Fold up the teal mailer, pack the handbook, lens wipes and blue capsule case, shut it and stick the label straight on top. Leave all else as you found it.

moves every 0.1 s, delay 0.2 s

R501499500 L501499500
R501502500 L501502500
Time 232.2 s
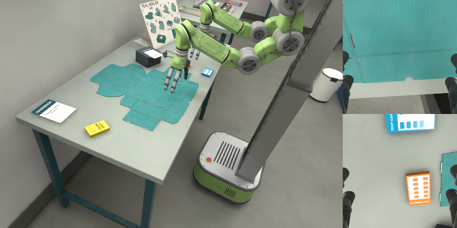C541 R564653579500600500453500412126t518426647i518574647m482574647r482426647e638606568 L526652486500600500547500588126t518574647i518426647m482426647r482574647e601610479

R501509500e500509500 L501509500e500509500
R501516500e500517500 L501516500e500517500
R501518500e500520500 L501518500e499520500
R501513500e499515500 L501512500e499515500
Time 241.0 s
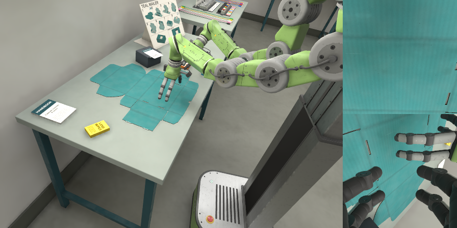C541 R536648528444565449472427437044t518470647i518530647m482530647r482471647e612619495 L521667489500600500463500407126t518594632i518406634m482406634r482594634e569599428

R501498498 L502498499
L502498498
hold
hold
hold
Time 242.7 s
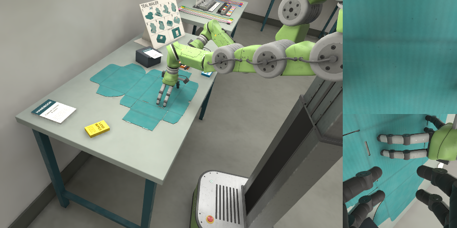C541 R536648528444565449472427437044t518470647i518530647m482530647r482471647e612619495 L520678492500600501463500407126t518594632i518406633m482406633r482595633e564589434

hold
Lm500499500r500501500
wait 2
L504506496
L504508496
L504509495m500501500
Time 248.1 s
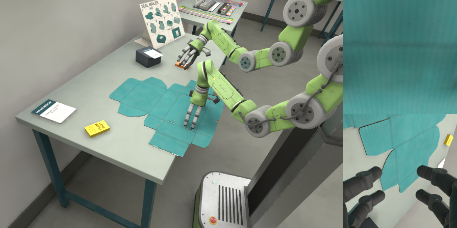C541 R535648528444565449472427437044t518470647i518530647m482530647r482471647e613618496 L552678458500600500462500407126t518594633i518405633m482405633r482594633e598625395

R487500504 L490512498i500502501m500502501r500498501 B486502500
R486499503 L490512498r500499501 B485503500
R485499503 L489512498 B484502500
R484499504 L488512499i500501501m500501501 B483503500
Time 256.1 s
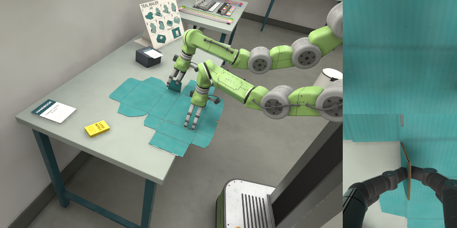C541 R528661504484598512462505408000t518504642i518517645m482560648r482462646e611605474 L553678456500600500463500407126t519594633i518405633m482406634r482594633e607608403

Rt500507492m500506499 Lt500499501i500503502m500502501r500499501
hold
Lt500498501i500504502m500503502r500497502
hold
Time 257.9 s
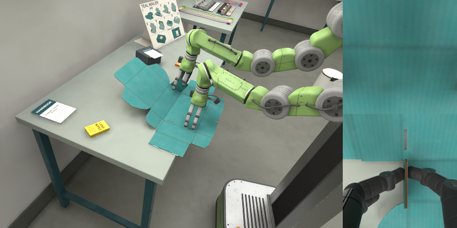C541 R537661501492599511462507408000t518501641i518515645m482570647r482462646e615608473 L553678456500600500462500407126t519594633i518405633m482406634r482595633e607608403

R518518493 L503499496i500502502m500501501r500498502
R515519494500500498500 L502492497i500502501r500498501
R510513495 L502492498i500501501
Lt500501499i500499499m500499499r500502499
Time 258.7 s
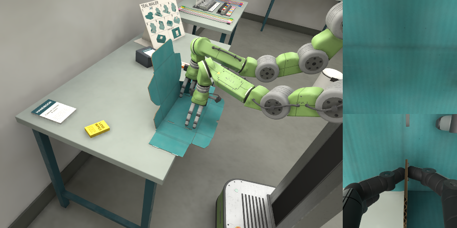C541 R546669498498600509462508408000t518502641i518515645m482570647r482462646e622612471 L553676456502600499463499407126t519594633i518406634m482406633r482595633e608608402

R501499499500500500500
hold
hold
hold
hold
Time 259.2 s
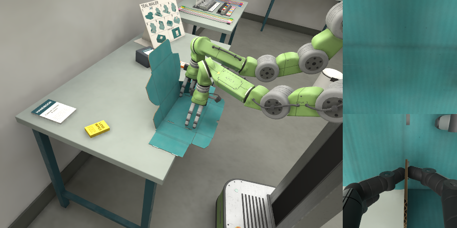C541 R546668498498600509462508408000t518502641i518515645m482570647r482462646e622612471 L553676456502600499463499407126t519595633i518405633m482406633r482595633e608608402

R503504498 L499496501501500501500
R504505497501499499500 L498493503502500502500
R504505498 L498494503
R503503498
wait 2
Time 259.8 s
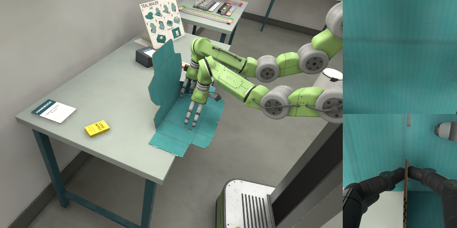C541 R547669498498600510462508408000t518502641i518515645m482570647r482462646e622612471 L553674457500600500463500407126t519595633i518405633m482406633r482595633e608608402

hold
hold
hold
L500500498
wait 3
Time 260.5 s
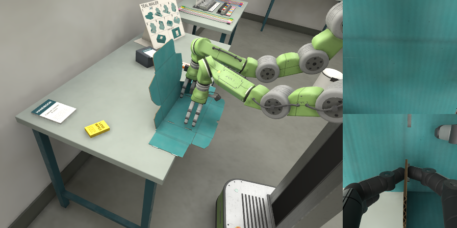C541 R547669498498600510462508408000t518502641i518515645m482570647r482462646e622613471 L552674457500600500463500407126t519595633i518405633m482406633r482595633e608608403

R503506498502501499500 L506480494502509502500t500494505i500505503m500506504r500495503
R505510497503501499500 L511462488503517504500t500488509i500511507m500512508r500490507
R506512495503501499500 L514460482504524506500t500488509i500511507m500512508r500489507
R505512495503500499500 L516468480504528506500t500488507i500511507m500512507r500490506
R504510497 L517476481503530507500t500490506i500512507m500511507r500488507
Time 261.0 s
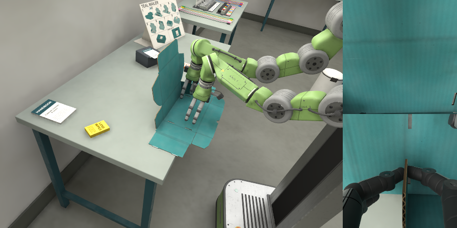C541 R548670498499599511462510408000t519501641i518515645m482570647r482462646e623613470 L554667455497600503452501412126t519589637i518410636m482411637r482591636e611611399

L518480485502530508500t500491504i500511506m500510505r500488506
Rm500504500 L519486491499529510500t500494502i500511504m500510503r500489504
Rm500502500 L519492497497528513500t500494501i500510502m500511501r500490502
Rm500502500 L520498502495527515500t500496500i500511500m500512500r500489501
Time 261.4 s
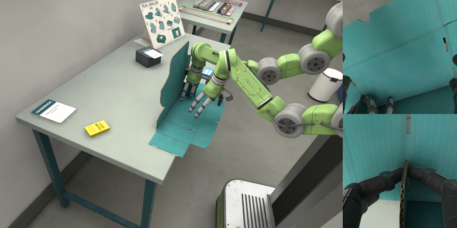C541 R549673497500599514462512408000t519501641i518515645m482570647r482462646e624614469 L561656448489599511421498439126t519575646i518424645m482424645r482577645e620618390

Rm500503499 L521501505494525516500t500496500i500512500m500512500r500487500
Rm500504499 L521503506494525517500t500494500i500511500m500512500r500488500
Rm500505499 L520504507494525517500t500490500i500512500m500512500r500489500
L520506507493524517500t500490500i500512500m500512500r500488500
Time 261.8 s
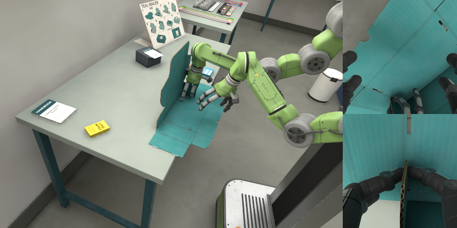C541 R549673497499599513462512408000t519501641i518515645m482572647r482462646e624614469 L568654449473596512406477474113t519568647i518438647m482440647r482562647e630623385

L520506507493524518500t500491500i500511500m500512500r500488500
R501503499501500499500 L520505507494524518500t500492500i500512500m500511500r500488500
L519504506495523517500t500491500i500505500m500505500r500495500
L512503503496515511500t500491500i500505500m500504500r500495500
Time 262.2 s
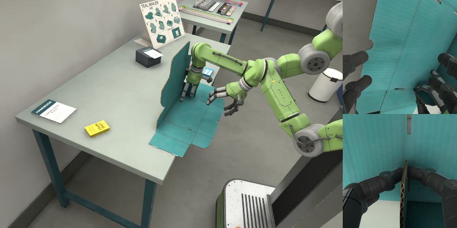C541 R549673497500599513462512408000t519501641i518515645m482575647r482462646e624614469 L576656452455588516412453510087t518556647i518453647m482454647r482547647e640628379

R501503498 L505501501t500490500i500504500r500496500
L501500500500501500500t500500499i500501500m500501500r500499500
L500500500t500493499i500515498m500514498r500485498
Lt500498500i500501500m500501500r500499500
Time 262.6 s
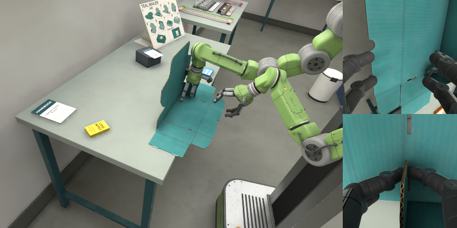C541 R549673497500599514462513409000t519501641i518515645m482575647r482462646e623614469 L581657454445581522426441531068t518544647i518460647m482461647r482540647e644630373

Lt500495500
hold
R501504499
R501507499
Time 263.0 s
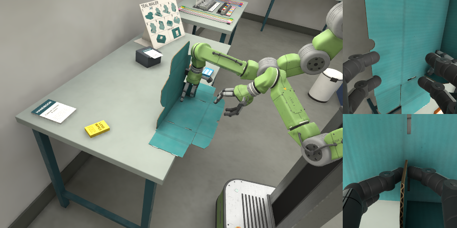C541 R549673497500599514462512408000t519501641i518515645m482575647r482462646e623614469 L581657454445581522425441531060t518540647i518464647m482465646r482536647e644630373

R501510499m500500499
R501513498m500503497
R501515498m500504497
R501516498m500501498
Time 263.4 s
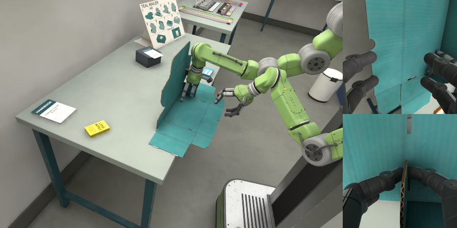C541 R549673497499599513462512408000t519501641i518515645m482576647r482462646e623614469 L581657454445581522425441531060t518538646i518462647m482462647r482538647e644630373

R502515498m500498501
R502515498m500495503
hold
hold
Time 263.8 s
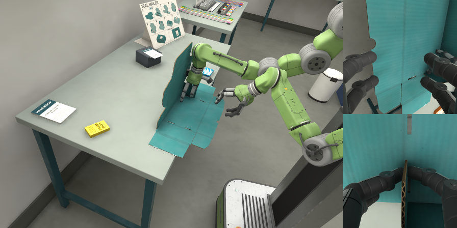C541 R549674497498599512462510408000t519501640i518515645m482577644r482462646e624614470 L581657454445581522426441531060t518538646i518462647m482462647r482538647e644630373

R502516498 L501528499502500504500
R502518498 L502552498503500507500
L492552501503500507500
R502519498m500496503 L480531507503500505500
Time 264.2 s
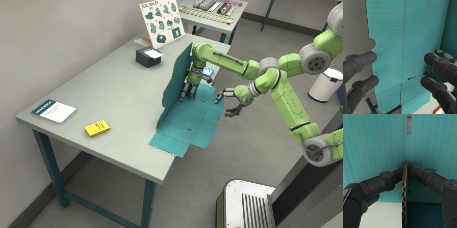C541 R548674497497599511462509408000t519501640i518515645m482576645r482462646e624614470 L582660454444579523427439530060t518538646i518462647m482462647r482538647e645631371

Rm500494504 L476505509501500502500
Rm500492504 L478484508499500498500
R502520498m500490504 L477472509497500492500
Rm500488504 L475472510495500486500
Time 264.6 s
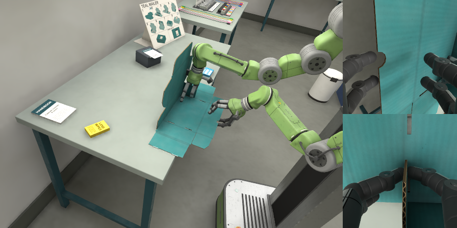C541 R548674497496599511462508408000t519501640i518515644m482576646r482462646e624615470 L577674456438574525431433528060t518538646i518462647m482462647r482538647e646632370

Rm500489503 L471476513493500481500i500503500m500504500
L468483514492500479500i500506500m500506500
R503521499 L464490515492500479500i500508499m500508499
L461497516492500480500i500509499m500510499
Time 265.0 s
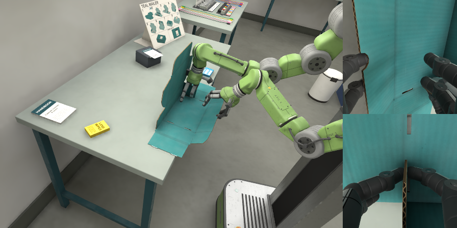C541 R548674497496599510461508408000t519501640i518515644m482575646r482462646e624615470 L569664459452585520421448533066t518538646i518456647m482456647r482538647e637628382

L459504516493500482500i500510499m500510499
L462510515494500485500i500509500m500510500
L475509509496499491500i500508500
R503521498 L489501502m500508500
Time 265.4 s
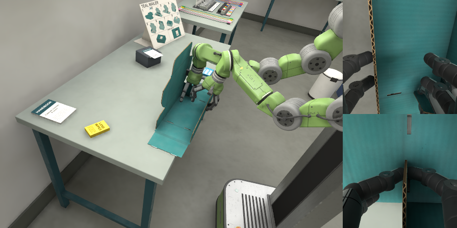C541 R548674497496599510461508408000t519501640i518515644m482576646r482462646e624615470 L556662464478597509410476537062t518538646i518460646m482460646r482538647e617614400

L499481487500500499500
L500463473500500499500
L493464457e502511478
L485474446i500502500m500503500e499512474
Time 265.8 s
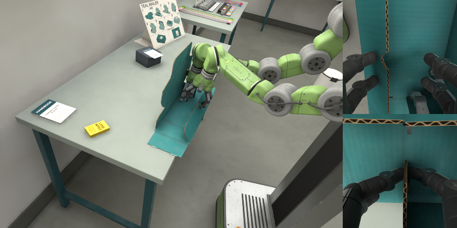C541 R548674497496599510461507408000t519502640i518515644m482576645r482462646e624615470 L551661465486599506409485538058t518538646i518464646m482464647r482538647e610607404

L485485439500500499500i500497500m500497500e502515468
L491492437501500500500i500495500m500495500e507517465
L501500436502500501500m500495500
L508504435503500501500m500496500
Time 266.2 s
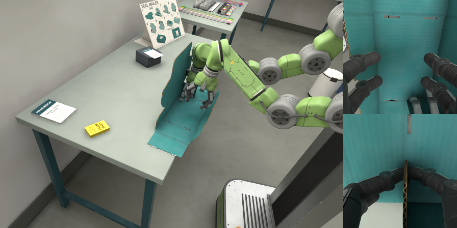C541 R548674497496599510461508408000t519501640i518515644m482576646r482462646e624615470 L547648444486599507409484538055t518538646i518467646m482468646r482538647e611613393

L511506434503500501500
L510506440503499502500
L506505462
L501503485
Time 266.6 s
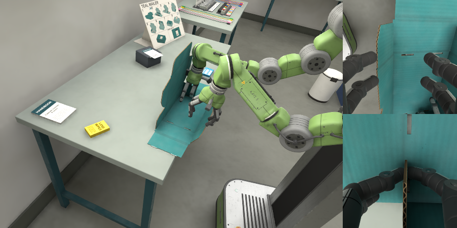C541 R548674497496599510461508408000t519501640i518515644m482576646r482462646e624615470 L550648418483598512409480537060t518538646i518463646m482462646r482538647e620621377

hold
hold
hold
hold
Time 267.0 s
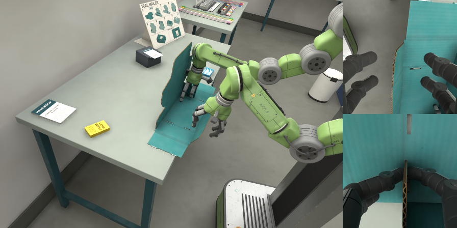C541 R548674497496599510461508408000t519501640i518515644m482576646r482462646e624615470 L552649407482597513409478536060t518538646i518463646m482462646r482538647e625624372

L497502501
L496503502
L495504502
L496503502
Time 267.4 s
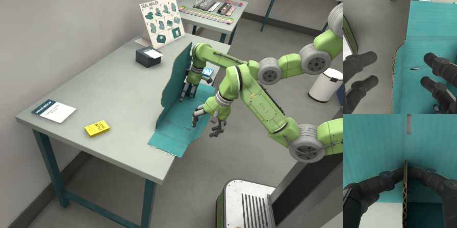C541 R548674497496599510461508408000t519501640i518515644m482576646r482462646e624615470 L552649408482598513409478536060t518538646i518463646m482462646r482538647e625624372

hold
hold
hold
L493527501502501502500
L486550503504501504500
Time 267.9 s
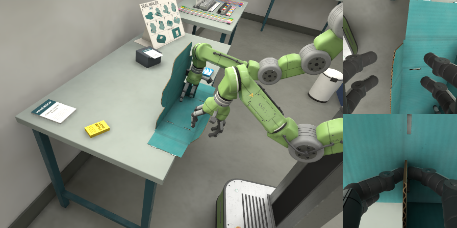C541 R548674497496599510461508408000t519501640i518515644m482576646r482462646e624615470 L551650408482598513409479536060t518538646i518463646m482462646r482538647e624624372

L478551504503500504500
L472535507502500502500
L467522509502500499500
L464513512502500497500
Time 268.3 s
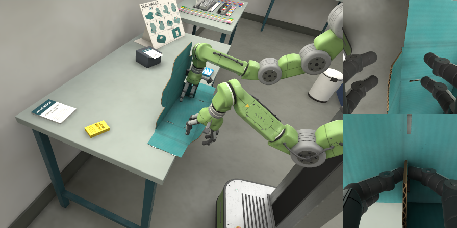C541 R548674497496599510461508408000t519501640i518515644m482576646r482462646e624615470 L547664409479596516410474536060t518538646i518463646m482462646r482538647e627628371

L466507517501501494500
L470505524500501492500
L478503532499501491500m500502500
L487503536498501490500m500503500
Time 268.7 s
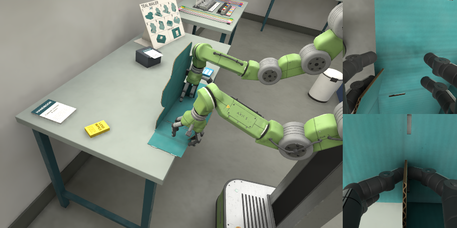C541 R548674497496599510461508408000t519501640i518515644m482576646r482462646e624615470 L534670414484597518409478536060t518538646i518463646m482460646r482538647e614623375

L499503537497501490500
L509502536497501491500m500503500
L518501532497501493500m500503501
L521500527498500496500
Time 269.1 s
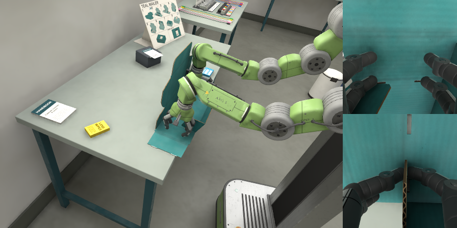C541 R548674497496599510461508408000t519501640i518515644m482576646r482462646e624615470 L529671427498599516408492538060t518538646i518463646m482461646r482538647e599612385

L515500516499500498500
L503500503
L484498483m500498500
L470495465501499500500
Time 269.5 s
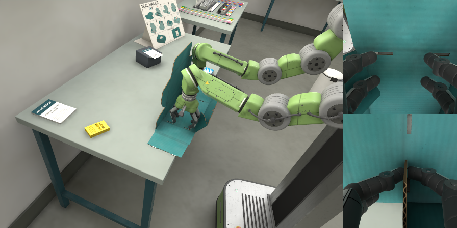C541 R548674497496599510461507408000t519501640i518515644m482576646r482462646e624615470 L537671438504599513408499539060t518538646i518463646m482465647r482538647e600609391

L469488452503498500500m500497500
L475479450506495500500
L483464466512489497500
L486455486519484493500
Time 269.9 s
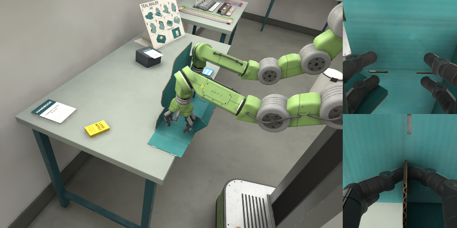C541 R548674497496599510462507408000t519501640i518515644m482576646r482462646e624615470 L529668426504599515407498538060t518538646i518463646m482463647r482538647e596608385

L474472504522482492500
L460500514521484493500
L462523518516488496500
L475533517511491499500
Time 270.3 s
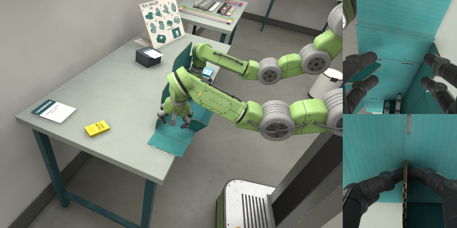C541 R548674497496599510461508408000t519501640i518515644m482576646r482462646e624615470 L521653418505592539402498518060t518538646i518463646m482462647r482538647e591606376

L494537514505492500500
L507534511500492501500
L517524508496488500500
L520512505494482500500
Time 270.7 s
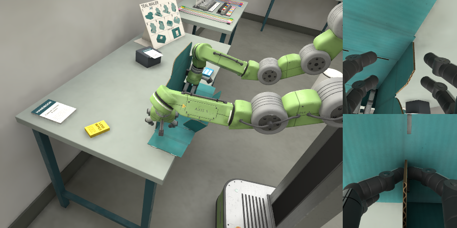C541 R548674497496599510462507408000t519501640i518515644m482575646r482462646e624615470 L511663425503584554400500504060t518538646i518463646m482462647r482538647e584600375

L521505503493479499500
L519503504493479498500
L517502506492480497500r500499500
L515502509492480496500r500498500
